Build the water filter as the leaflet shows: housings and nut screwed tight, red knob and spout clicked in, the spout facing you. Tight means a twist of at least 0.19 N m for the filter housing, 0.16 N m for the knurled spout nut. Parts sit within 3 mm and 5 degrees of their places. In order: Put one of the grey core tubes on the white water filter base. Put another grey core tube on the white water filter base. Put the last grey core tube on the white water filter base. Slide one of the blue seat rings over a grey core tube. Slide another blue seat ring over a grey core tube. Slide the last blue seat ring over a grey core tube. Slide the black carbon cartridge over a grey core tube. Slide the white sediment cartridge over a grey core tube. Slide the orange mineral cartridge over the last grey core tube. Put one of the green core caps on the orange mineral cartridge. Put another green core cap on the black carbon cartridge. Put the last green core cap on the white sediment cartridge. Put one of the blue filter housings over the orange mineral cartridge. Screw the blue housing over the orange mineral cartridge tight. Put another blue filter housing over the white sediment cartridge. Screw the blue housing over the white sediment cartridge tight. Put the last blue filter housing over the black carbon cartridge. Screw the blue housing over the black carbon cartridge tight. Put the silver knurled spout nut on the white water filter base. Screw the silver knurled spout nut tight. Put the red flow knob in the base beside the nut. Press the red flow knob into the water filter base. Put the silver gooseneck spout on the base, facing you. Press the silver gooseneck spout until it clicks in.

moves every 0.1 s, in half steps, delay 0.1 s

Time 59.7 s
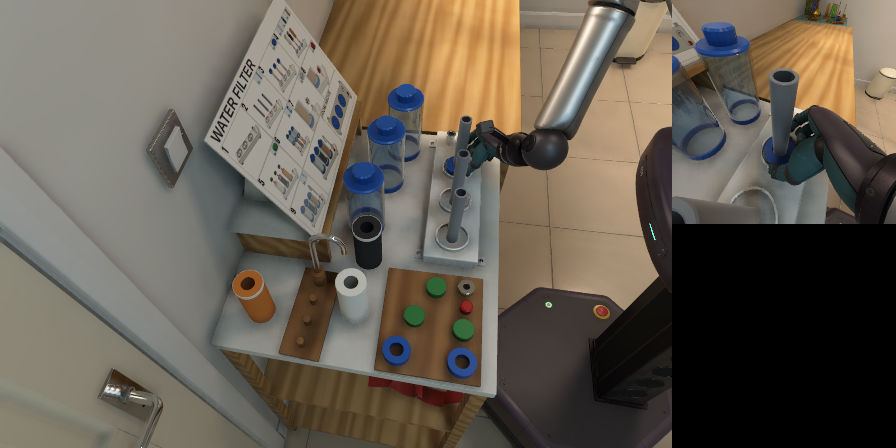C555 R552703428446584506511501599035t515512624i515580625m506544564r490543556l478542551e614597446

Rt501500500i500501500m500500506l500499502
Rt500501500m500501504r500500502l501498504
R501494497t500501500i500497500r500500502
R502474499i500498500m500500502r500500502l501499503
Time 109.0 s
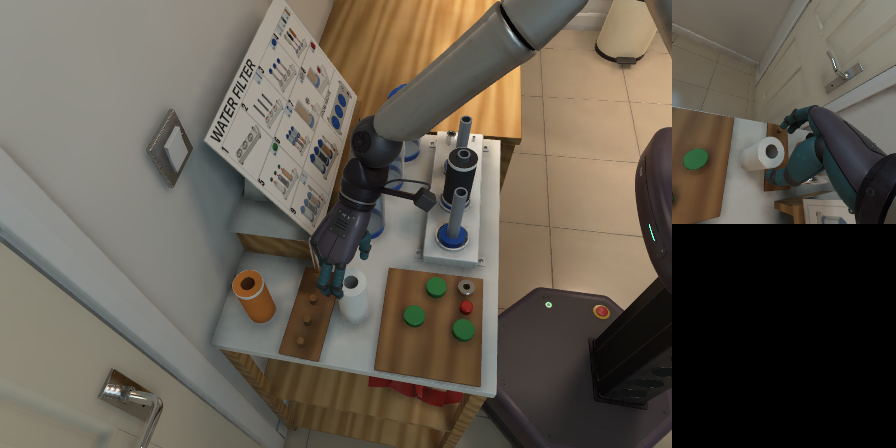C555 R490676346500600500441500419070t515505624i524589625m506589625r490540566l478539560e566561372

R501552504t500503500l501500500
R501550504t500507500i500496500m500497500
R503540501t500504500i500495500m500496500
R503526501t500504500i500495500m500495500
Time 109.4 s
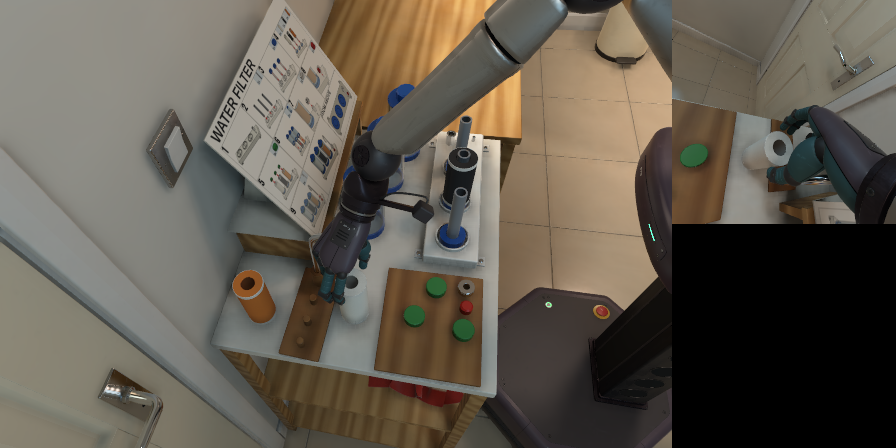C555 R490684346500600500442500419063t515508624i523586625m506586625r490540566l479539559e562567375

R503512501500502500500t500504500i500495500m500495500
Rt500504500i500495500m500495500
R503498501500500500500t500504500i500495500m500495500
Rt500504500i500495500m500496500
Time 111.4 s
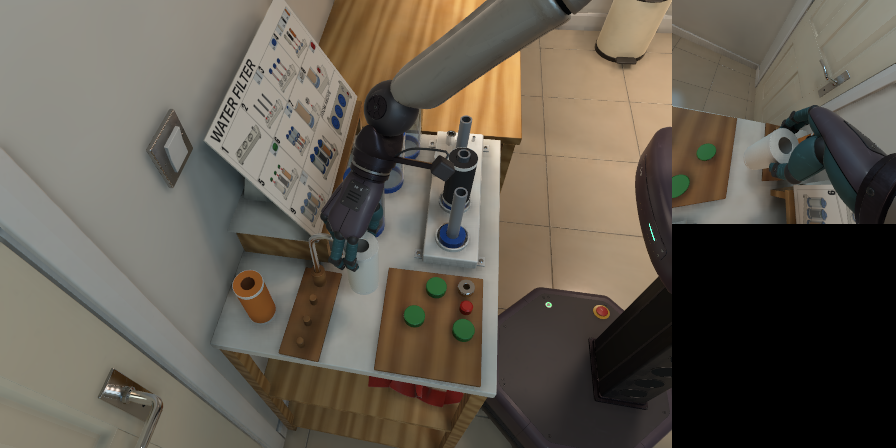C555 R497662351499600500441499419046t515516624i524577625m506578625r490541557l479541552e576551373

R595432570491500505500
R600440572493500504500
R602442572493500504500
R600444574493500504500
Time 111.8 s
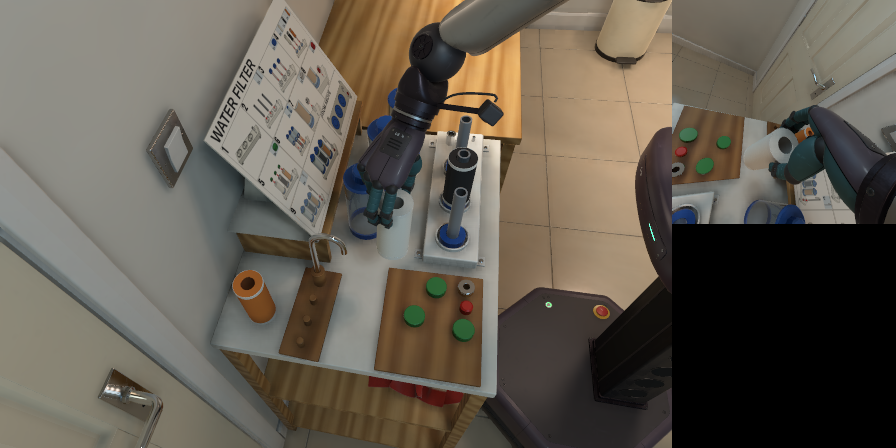C555 R512649362495600495441493420046t516516624i524577625m506577625r490542556l478542551e593541377

R600444574493500504500
R600446574493500504500
R600448572492500503500
R595462570494500502500
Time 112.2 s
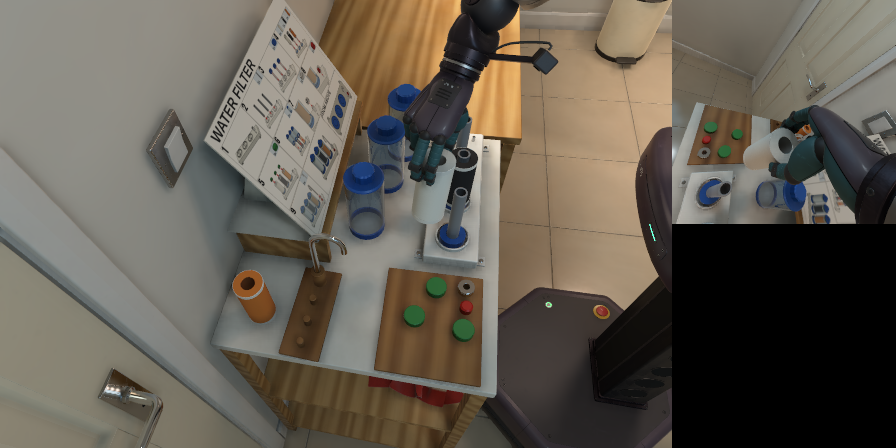C555 R529640375492599491441488420046t516516624i524577625m506577625r490542556l478542551e608535377

R586482562494500502500
R561510543
R533530525
R511530509
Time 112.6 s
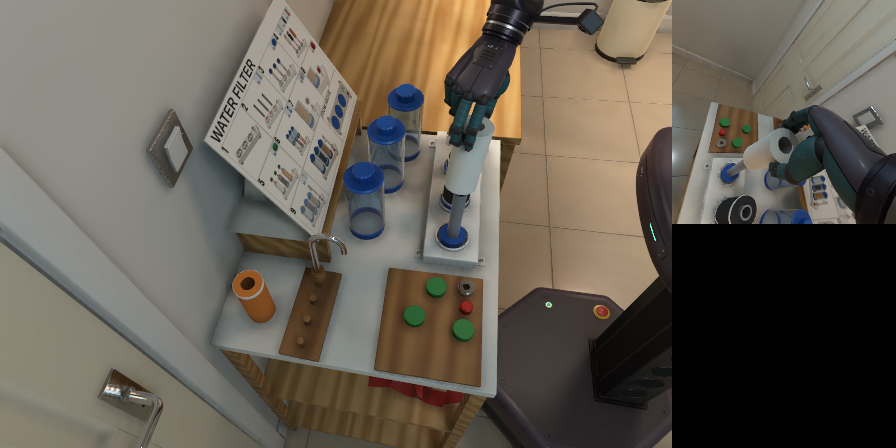C555 R544635385490599488441484421046t516516624i524577625m506577625r490542556l478542551e616533376

R503518503
R503506501
hold
hold
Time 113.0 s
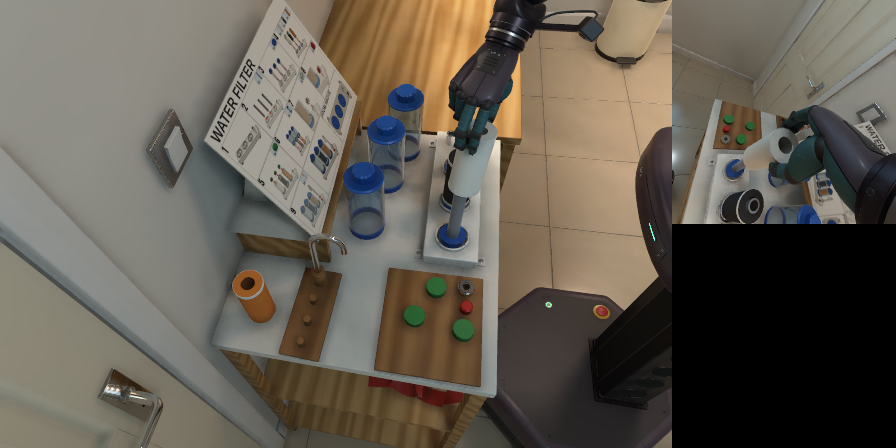C555 R545639386491599488441485421046t516516624i524577625m506577625r490542556l478542551e614533378

hold
hold
R502498499
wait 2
R502502499
R502506499499500503500
R502510499
R500510500497502503500
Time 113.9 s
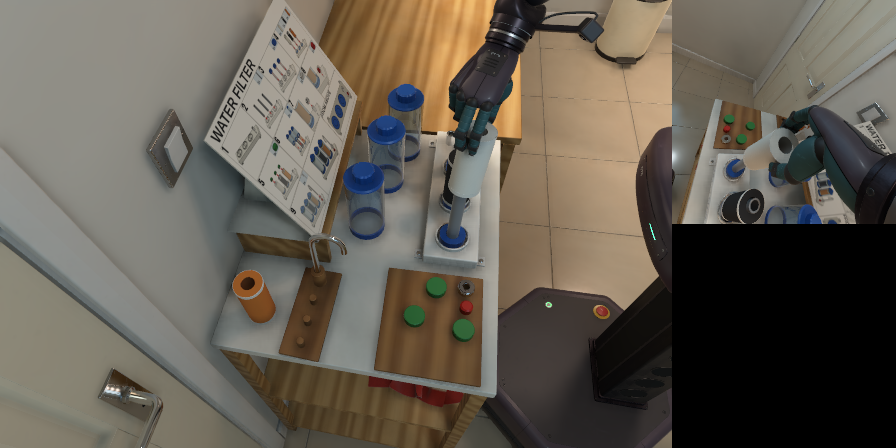C555 R545640386491599488441484421046t516516624i524577625m506577625r490542556l478542551e614533378

R500510500
R499506498
R499504496500500500500
R498500494
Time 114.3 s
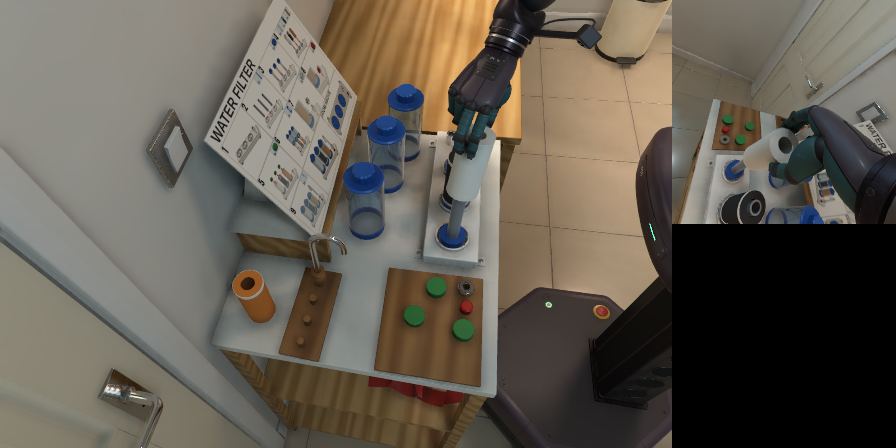C555 R544642386489598486441483421046t516516624i524577625m506577625r490542556l478542551e612534379

R498500494
R498500494502500499500
R495500491505500496500t501522496i498488498r500501499
R494502489509500495500
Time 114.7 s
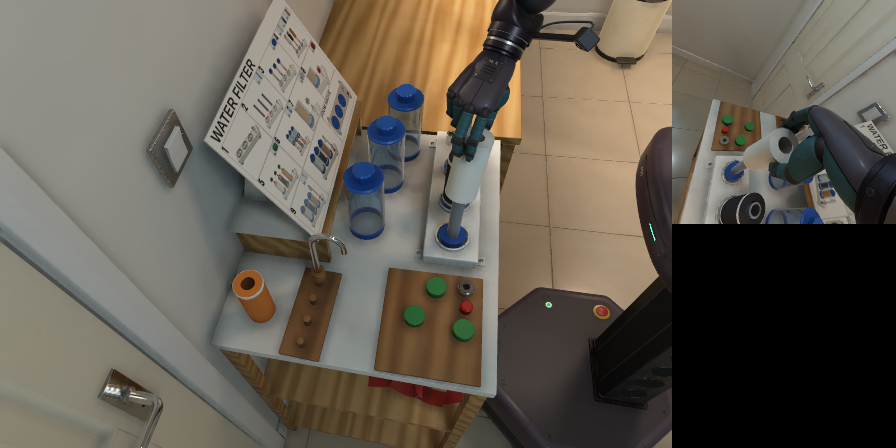C555 R544642385489599487441483421046t516516624i524577625m506577625r490542556l478542551e612534379

R494502487512500492500
R494504487512500492500
R495502491508500493500
hold
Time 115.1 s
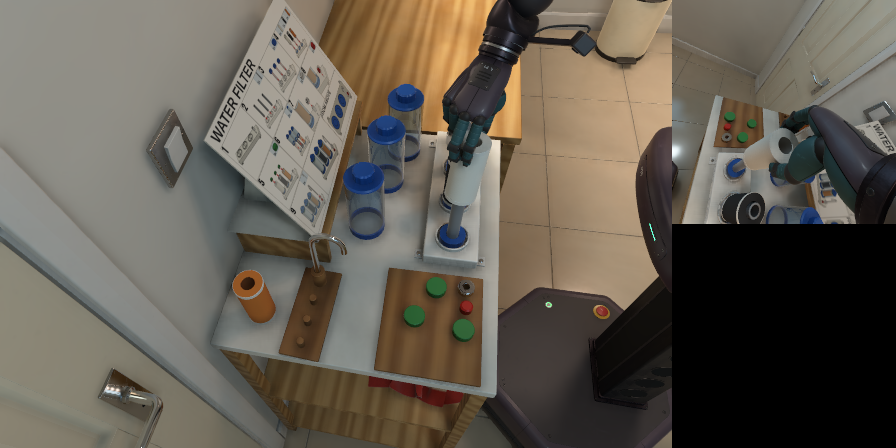C555 R542643384494600493440490420046t515516624i524577625m506577625r490543556l478542551e612534377

R502498499502500499500
hold
hold
R499502496503500497500
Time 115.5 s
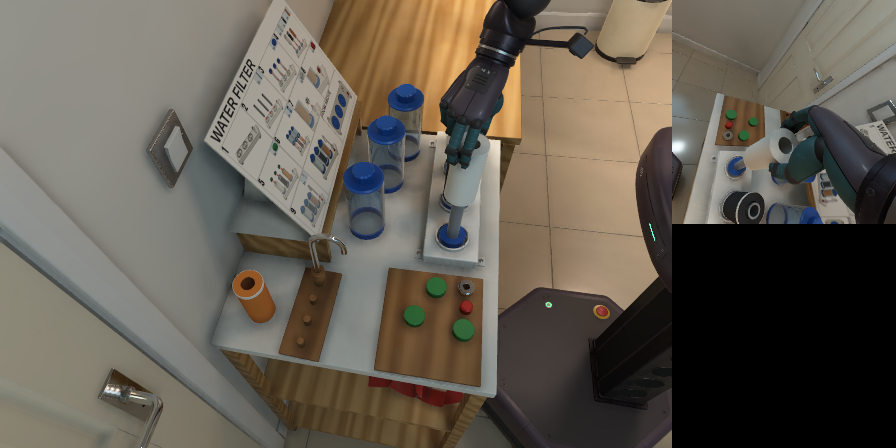C555 R542643383495600495440493420046t515516624i524577625m506577625r490543556l478542551e613533376

R496506495507500496500
R496512493509500495500
R498520494507500496500
R501540497
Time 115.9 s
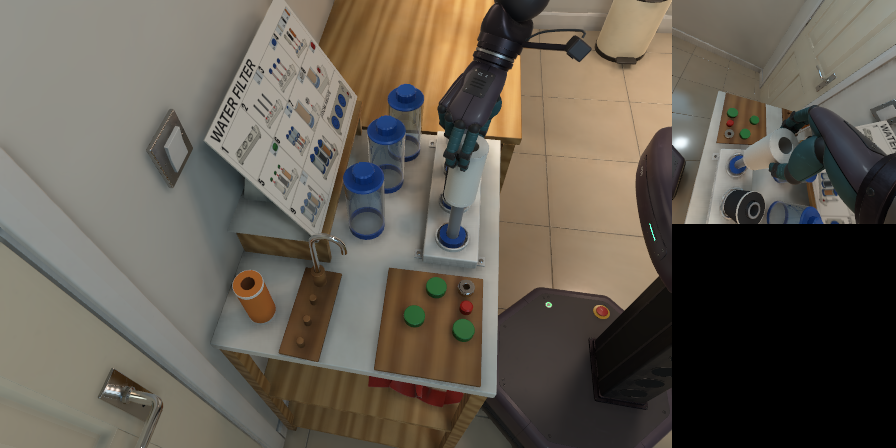C555 R541644382497600498440497420046t515516624i524577625m506577625r490543556l478542551e612533376

R502560499
R503582501
R503596501e434532541
R502602499
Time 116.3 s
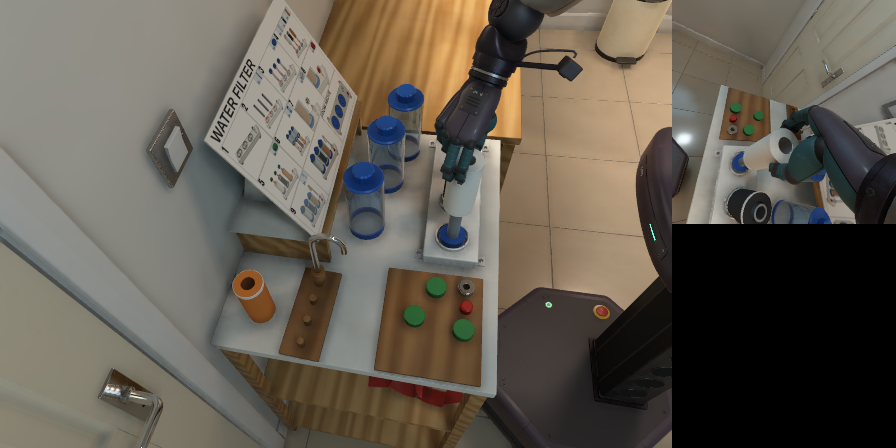C555 R541653382499600499440499420046t515516624i524577625m506577625r490543556l478542551e606536380

R504600499
R504586499
R504568501t501517498i499491499m500492498
R503540501t500506500i500497500m500497500
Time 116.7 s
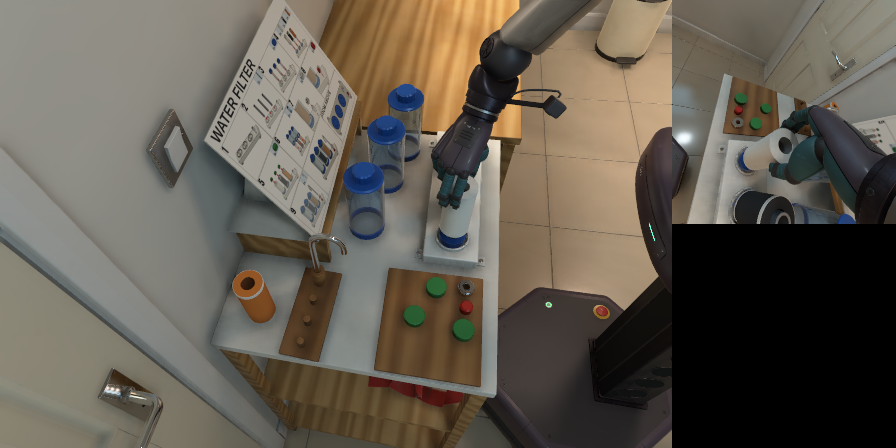C555 R541670382499600499440499420046t515516624i524577625m506577625r490543556l478542551e594543388

R502516499500502500500t500499500i500501500m500501500
Rt500497500i500503500m500503500
R502498499t500495500i500505500m500505500
Rt500490500i500511500m500511500r500498504l500500503
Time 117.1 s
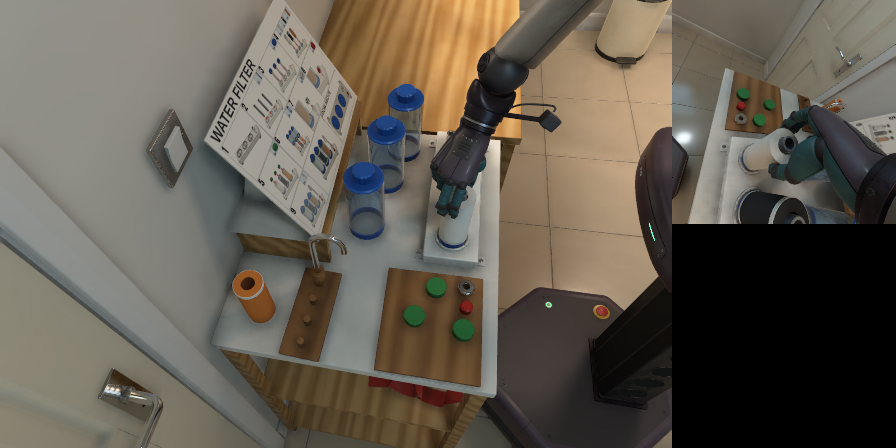C555 R541676382499600499439499420050t515514625i524579626m506579625r490543556l478542551e591546391

Rt500493500i500508500m500508500r500499503l500499503
Rm500504500r500498507l501498506
R502494499r500499504
R502474499l500500503
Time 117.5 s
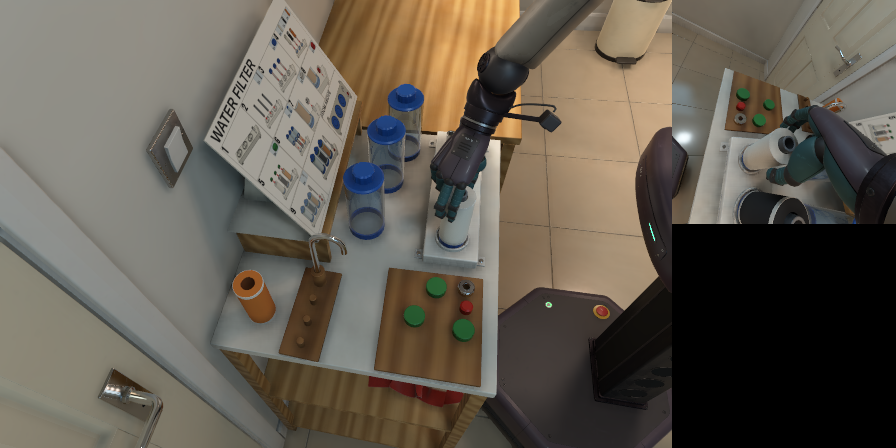C555 R541676382499600499439499421067t515506625i524588626m506588625r490541559l478540554e591546391

R500446500r500500502l500500502
R488416496t500501500l500500502
R471402489500502500500r500500502l501499502
R433422476500508500500r500500502
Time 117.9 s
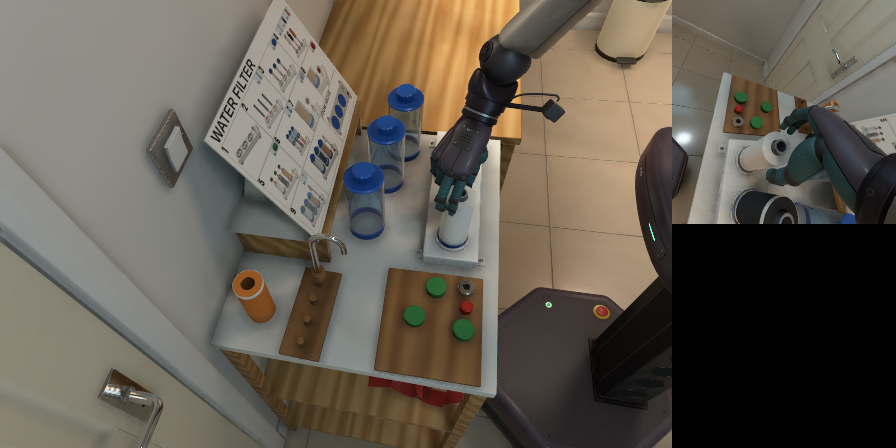C555 R541668382499600499439499421067t515506625i524588626m506588626r490541563l478540558e596542387

R401454463500516500500
R375484455500522500500r500500502
R369496453500522500500t500499500m500501500
R366498452500522500500e431532477
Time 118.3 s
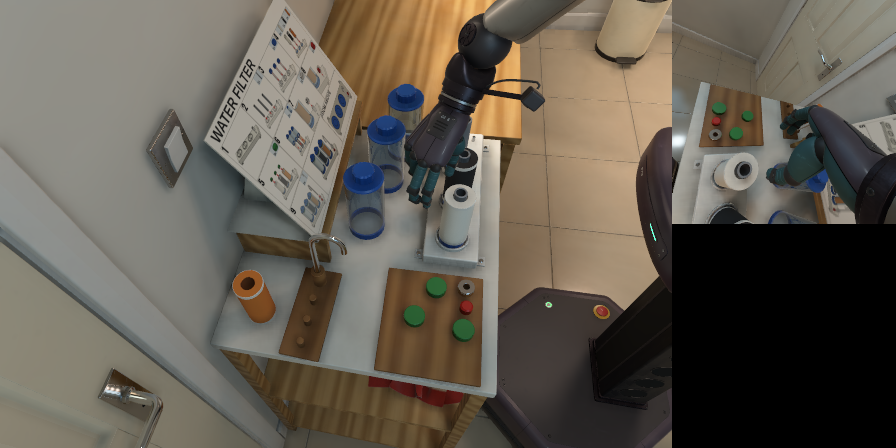C555 R526658377499600499434499425067t515506625i524588626m506588626r490540565l479539559e596540381

R369500453501520502500e427536471
R368500451501520502500e427540465
R369500453501520502500i500501500e427544463
R369500453501520502500e427550457
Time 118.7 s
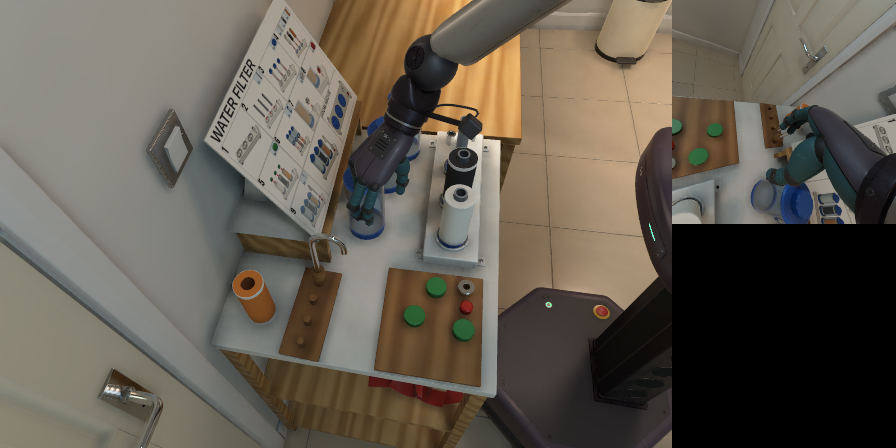C555 R503658368500600500425500434068t515506625i524588626m506588626r490540566l479539559e584546376

R367500454501520502500e427556451
R369500453501520502500e427562446
R367500454501520502500t500499500m500501500e426570442
R369500455501520502500e428578442
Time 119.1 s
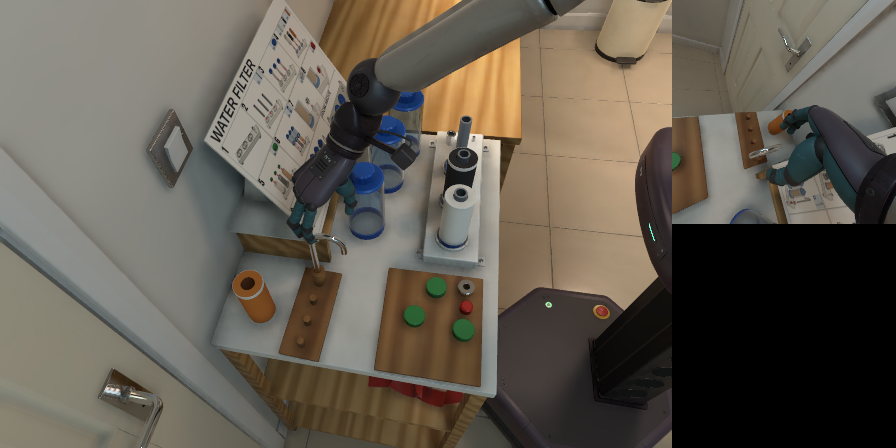C555 R480659360500600500418500443068t515506625i524589626m506588626r490540566l479539559e572555368

R367500456501520502500i500501500e428592442
R369504455500522500500e429606444
R374514457501522502500e431618451
R405546466e437618470
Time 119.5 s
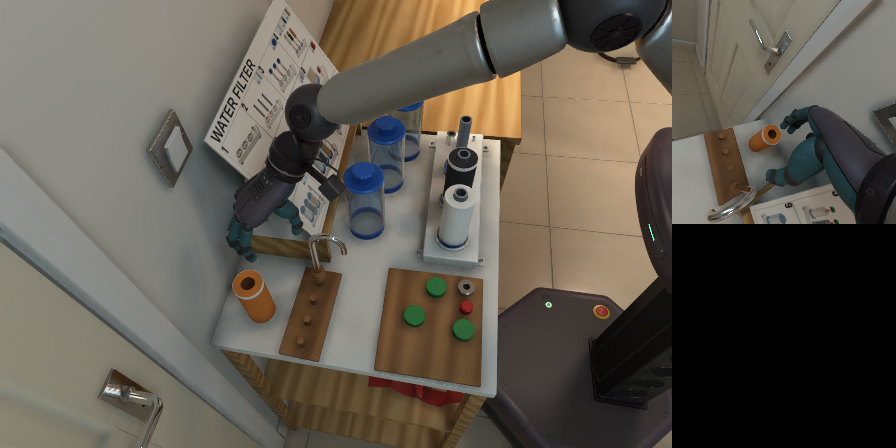C555 R457659352500600500412500453069t515505625i524589626m506589625r490540566l479539559e559569358

R441578480501508502500e453606486
R475586494
R492572501
R501544502
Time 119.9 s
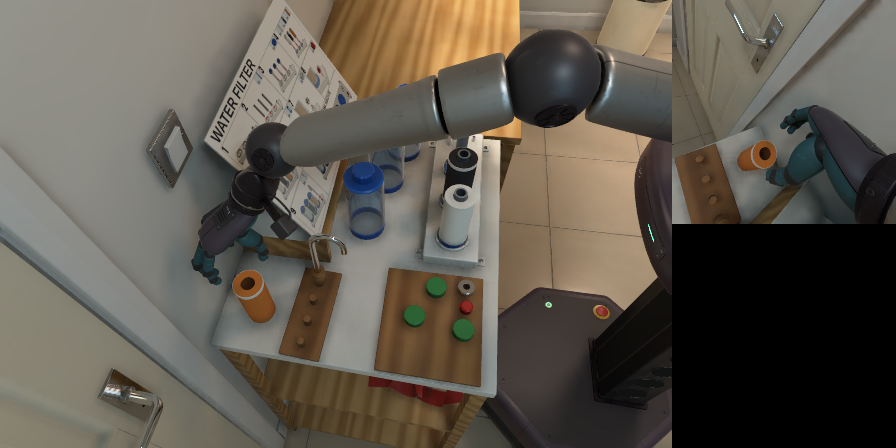C555 R444669347500600500409500459070t515505625i524589626m506589625r490540566l479539559e551587354

R503522503
hold
hold
hold
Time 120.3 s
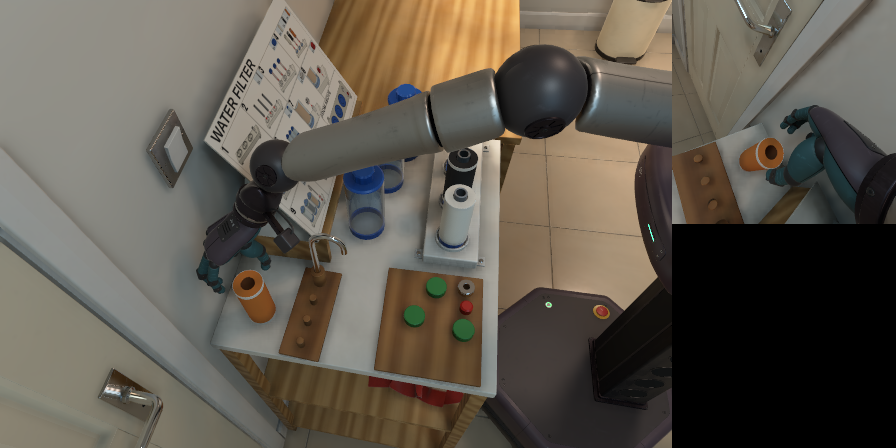C555 R443675347500600500409500460070t515505625i524589626m506589625r490540566l479539559e550591354

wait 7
R503498503
hold
hold
R503514503
R503530503498500501500i500501500
R503548503t500505500i500498500m500497500r500500499
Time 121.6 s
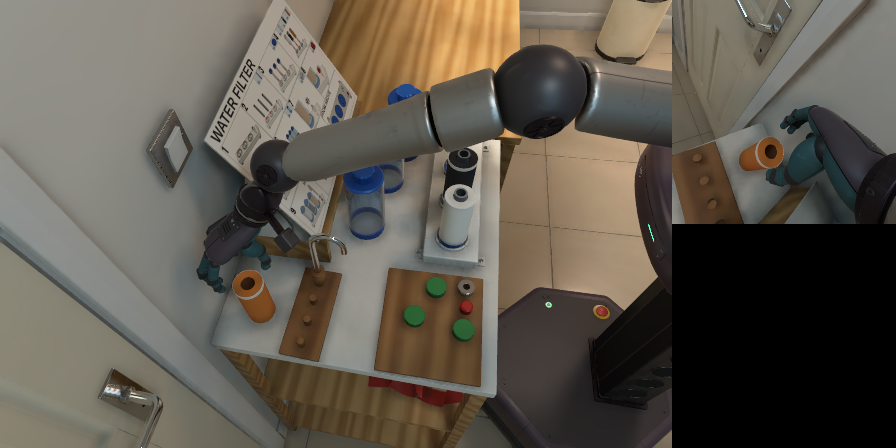C555 R443676347500600500409500460070t515505625i524589626m506589625r490540566l479539559e550591355

R503552503t500503500i500497500
R503550503500500500500t500504500i500499500
R503540501t501510500i500495500m500494499r500500497l500500498
R504526501500502500500t500503500i500496500m500495500r499500500l500500501
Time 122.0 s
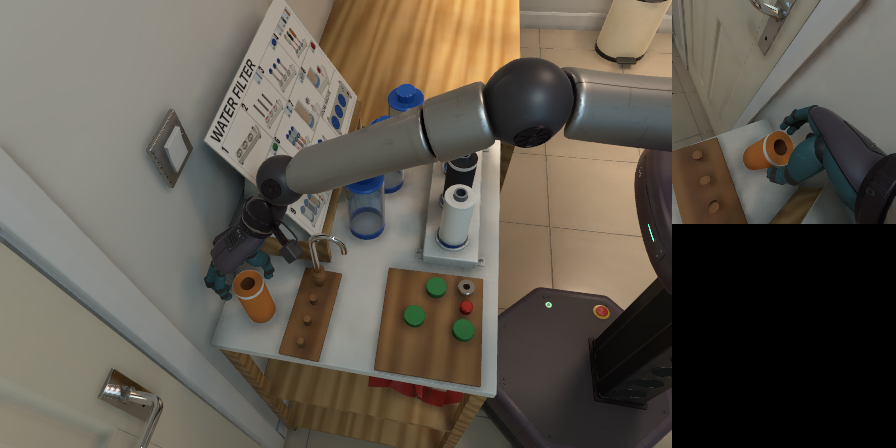C555 R443685348500600500409500460064t515509625i524588626m506586625r491540566l479539559e548596356

Rt500503500m500495500l500500501
R504502501500500500500t499503500i500496500m500495501r500500502l500500501
Rt500503500i500496500m500495500
R503498501t500503500i500495500m500495500
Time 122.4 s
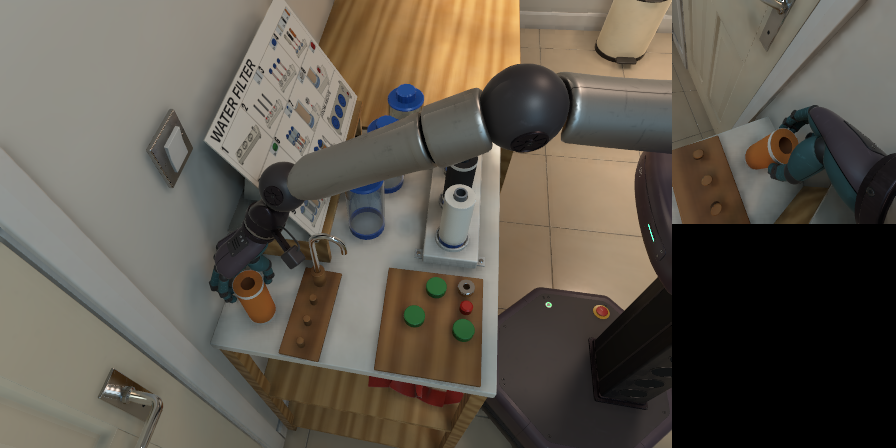C555 R444688347500600500408500460052t515514625i524582626m506580626r490540566l479539560e547598356

Rt500499500i500495500m500500499
Ri500495500
Rt500505499i500498499m500497499
Rt501515498i499495499m500492499r500500497l500500498
Rt502523496i499492499m500489498l501500497
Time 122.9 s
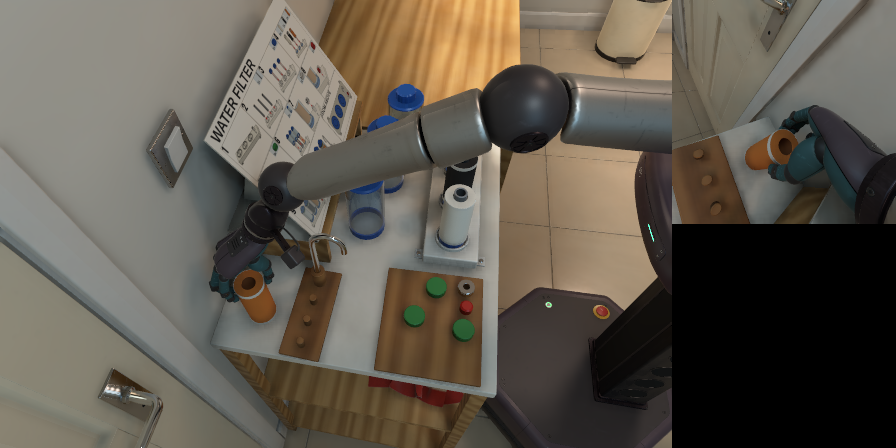C555 R444688347500600500408500460050t515513625i524578626m506579625r490540566l479539560e547598356

Rt502523496i499490499
R503494501i499489498m500488497r500500497l501501497
R503474501
R503446501r500500497l500500498
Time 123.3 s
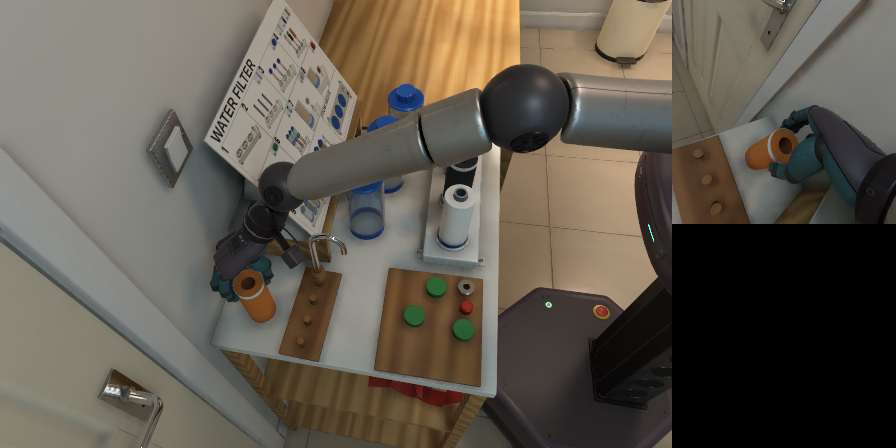C555 R444688347500600500408500460047t515516624i524578625m506577625r490540563l479539557e547598356

R505406503t501523495r500500497l500500498
R508380506
R516364510i499490499r500501497l500501498e528422491
R524362515e533418491
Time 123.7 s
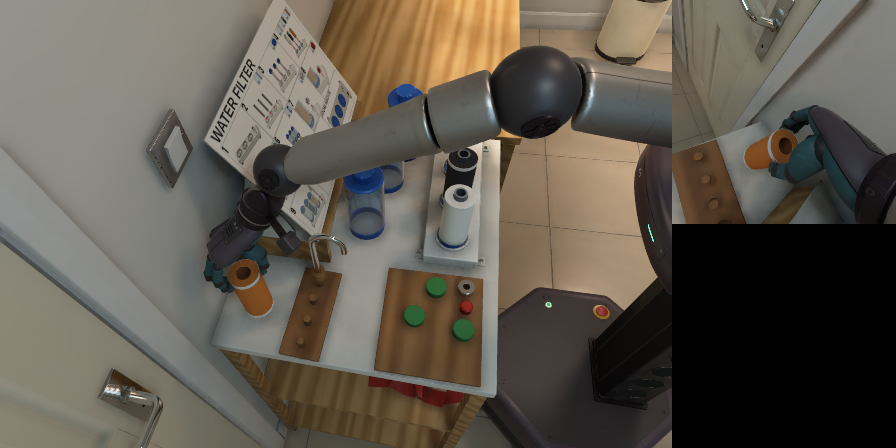C555 R444676348500600500408500460046t515516624i524578625m506577625r491540559l479540554e550590356

R535364524
R547370533r499501499l500501498
R561380545
R574390551500504500500
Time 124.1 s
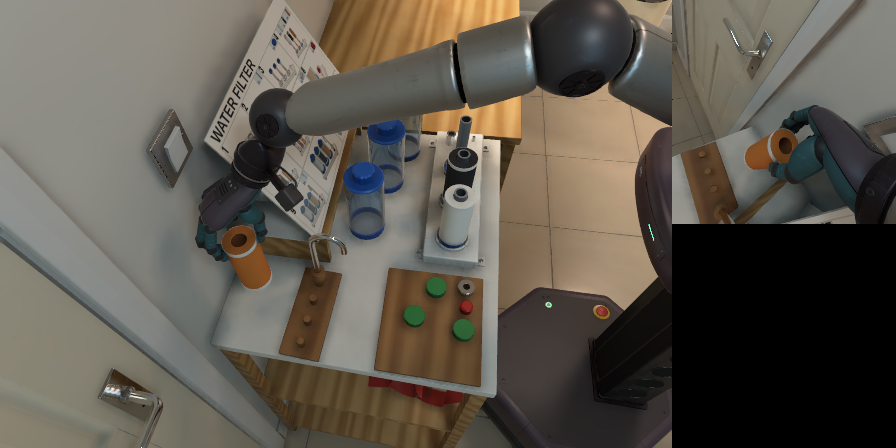C555 R449653351500600500408500460046t515516624i524578625m506577625r490541557l479541552e557574355

R587408560501518502500r500501499
R598422567501534504500
R608442572500548506500
R614458576500552506500
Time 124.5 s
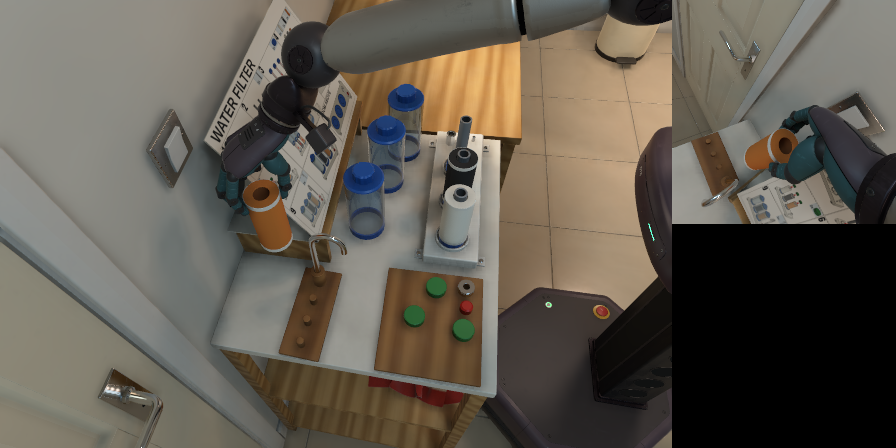C555 R462637360498600500405498468046t515516624i524578625m506577625r490542556l478541551e570556356

R617474579500550506500e596434477
R618486581502546506500
R616496582501542504500
R618502581501538504500
